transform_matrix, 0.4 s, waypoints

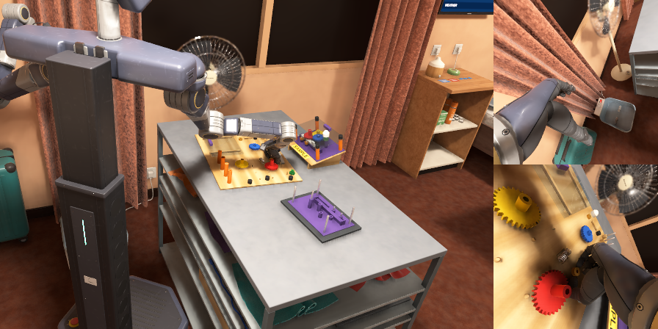R 550 -429 5, 19 -18 -96, 66 75 -1, 13, tips 18 27 106, 18 67 107, 6 44 75, -10 40 67, -21 39 59. L 367 495 324, 0 0 -100, -100 0 0, 96, tips 15 12 123, 21 -106 124, 4 -106 125, -13 -107 122, -28 -104 102. Base. Camera -1013 -669 924, 84 19 -52, 28 -96 10
right matrix: -0.724 0.661 0.195 0.550 0.637 0.750 -0.179 -0.429 -0.265 -0.006 -0.964 0.005; gripper: 0.013; thumb: 0.018 0.027 0.106; index: 0.018 0.067 0.107; middle: 0.006 0.044 0.075; ring: -0.010 0.040 0.067; little: -0.021 0.039 0.059
left matrix: 0.000 -1.000 -0.003 0.367 -1.000 0.000 -0.003 0.495 0.003 0.003 -1.000 0.324; gripper: 0.096; thumb: 0.015 0.012 0.123; index: 0.021 -0.106 0.124; middle: 0.004 -0.106 0.125; ring: -0.013 -0.107 0.122; little: -0.028 -0.104 0.102
base: 0.000 0.000 0.000

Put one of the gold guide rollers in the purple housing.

right matrix: -0.724 0.661 0.195 0.551 0.637 0.750 -0.179 -0.429 -0.265 -0.006 -0.964 0.005; gripper: 0.009; thumb: 0.018 0.031 0.107; index: 0.018 0.064 0.108; middle: 0.006 0.044 0.074; ring: -0.010 0.041 0.067
left matrix: 0.000 -1.000 -0.002 0.367 -1.000 0.000 -0.002 0.495 0.002 0.002 -1.000 0.325
